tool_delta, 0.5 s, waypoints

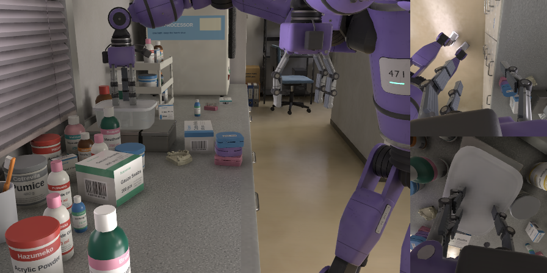R -265 247 1274, 0 100 0, -12 1 99, 64. L 211 175 858, 0 100 0, -99 0 -12, 92. Camera 407, 0 29 96, 100 1 0

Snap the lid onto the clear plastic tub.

R500500517500500501500 L501499500
